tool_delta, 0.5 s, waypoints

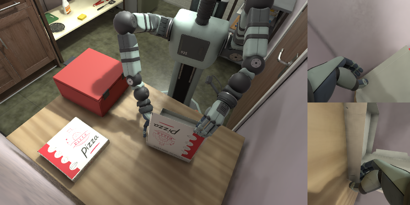R 40 773 367, -29 70 -65, 92 1 -39, 23, tips 12 22 105, 17 59 105, 4 57 105, -10 58 102. L 194 536 293, -47 85 -23, 35 42 84, 20, tips 13 -24 105, 17 -56 105, 3 -55 105, -11 -55 102. Base. Camera 800, 7 81 59, 100 -8 0

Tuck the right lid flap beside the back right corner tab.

R500503500500500500485t500509500i500494500m500491500r500491500 L503507509500500500483t500491500i500508500m500509500r501509500 B500500500
